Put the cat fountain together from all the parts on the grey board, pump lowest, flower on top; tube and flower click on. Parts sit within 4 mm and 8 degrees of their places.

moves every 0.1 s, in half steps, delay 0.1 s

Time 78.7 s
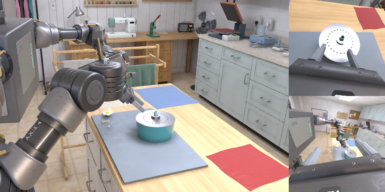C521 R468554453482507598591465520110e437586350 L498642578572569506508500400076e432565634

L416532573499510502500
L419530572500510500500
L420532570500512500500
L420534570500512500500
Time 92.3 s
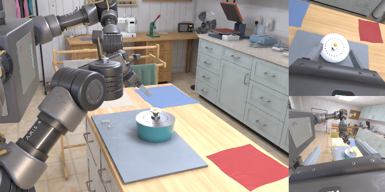C521 R468554453482507598591465520110e437586350 L503619570565572524534500406086e456532601

done
